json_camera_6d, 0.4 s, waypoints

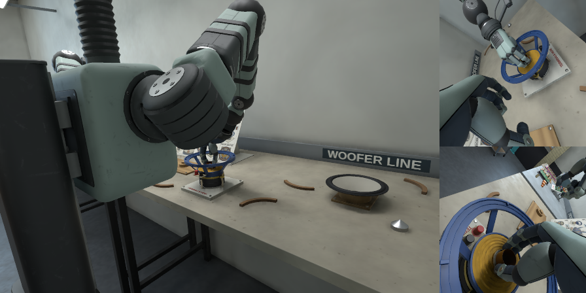R -35 59 881, 3 97 23, -73 -14 67, 21, tips 13 21 105, 21 53 105, 5 56 105, -8 36 47. L -176 -40 987, 8 97 24, -92 -3 39, 27, tips 13 -12 91, 13 -66 92, 5 -37 62, -9 -34 55. Base. Camera 351, -7 -97 -23
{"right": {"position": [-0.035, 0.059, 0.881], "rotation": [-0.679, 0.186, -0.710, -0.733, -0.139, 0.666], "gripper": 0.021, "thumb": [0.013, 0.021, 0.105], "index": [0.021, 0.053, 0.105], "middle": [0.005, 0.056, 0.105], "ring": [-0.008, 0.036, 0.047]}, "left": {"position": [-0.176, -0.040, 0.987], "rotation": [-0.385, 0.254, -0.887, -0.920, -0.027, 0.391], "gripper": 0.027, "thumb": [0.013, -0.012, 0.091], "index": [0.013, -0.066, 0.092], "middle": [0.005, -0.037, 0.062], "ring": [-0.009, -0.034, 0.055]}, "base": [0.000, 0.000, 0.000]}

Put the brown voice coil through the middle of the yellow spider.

{"right": {"position": [-0.034, 0.061, 0.881], "rotation": [-0.680, 0.182, -0.710, -0.732, -0.136, 0.667], "gripper": 0.024, "thumb": [0.013, 0.019, 0.105], "index": [0.021, 0.055, 0.106], "middle": [0.005, 0.057, 0.105], "ring": [-0.008, 0.036, 0.046]}, "left": {"position": [-0.176, -0.040, 0.987], "rotation": [-0.385, 0.254, -0.887, -0.920, -0.027, 0.391], "gripper": 0.027, "thumb": [0.013, -0.012, 0.091], "index": [0.013, -0.066, 0.091], "middle": [0.005, -0.037, 0.062], "ring": [-0.009, -0.033, 0.055]}, "base": [0.000, 0.000, 0.000]}
